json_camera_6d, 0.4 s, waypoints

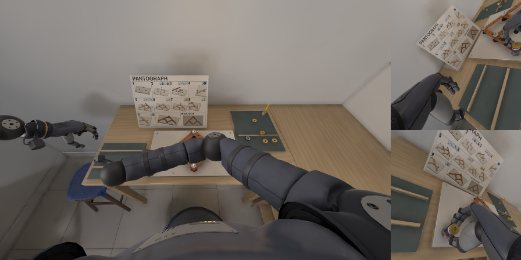R -206 159 594, -1 60 80, 37 -74 56, 26, tips 15 26 124, 24 67 125, 6 68 125, -10 43 56, -22 42 51. L -475 49 578, 0 60 80, -56 66 -50, 41, tips 15 -19 124, 24 -75 125, 6 -75 125, -10 -40 65, -21 -39 59. Base. Head -9 53. Camera 640, 0 -60 -80
{"right": {"position": [-0.206, 0.159, 0.594], "rotation": [-0.928, -0.302, 0.219, 0.373, -0.743, 0.556], "gripper": 0.026, "thumb": [0.015, 0.026, 0.124], "index": [0.024, 0.067, 0.125], "middle": [0.006, 0.068, 0.125], "ring": [-0.010, 0.043, 0.056], "little": [-0.022, 0.042, 0.051]}, "left": {"position": [-0.475, 0.049, 0.578], "rotation": [0.829, 0.444, -0.340, -0.559, 0.661, -0.500], "gripper": 0.041, "thumb": [0.015, -0.019, 0.124], "index": [0.024, -0.075, 0.125], "middle": [0.006, -0.075, 0.125], "ring": [-0.010, -0.040, 0.065], "little": [-0.021, -0.039, 0.059]}, "base": [0.000, 0.000, 0.000], "head": [-0.148, 0.921]}

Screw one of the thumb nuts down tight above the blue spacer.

{"right": {"position": [-0.205, 0.160, 0.593], "rotation": [-0.961, -0.224, 0.162, 0.277, -0.767, 0.579], "gripper": 0.029, "thumb": [0.015, 0.024, 0.124], "index": [0.024, 0.068, 0.125], "middle": [0.006, 0.069, 0.125], "ring": [-0.010, 0.041, 0.060], "little": [-0.022, 0.040, 0.055]}, "left": {"position": [-0.475, 0.048, 0.577], "rotation": [0.827, 0.447, -0.340, -0.562, 0.659, -0.500], "gripper": 0.041, "thumb": [0.015, -0.019, 0.124], "index": [0.024, -0.075, 0.125], "middle": [0.006, -0.075, 0.125], "ring": [-0.010, -0.040, 0.065], "little": [-0.021, -0.039, 0.059]}, "base": [0.000, 0.000, 0.001], "head": [-0.148, 0.921]}
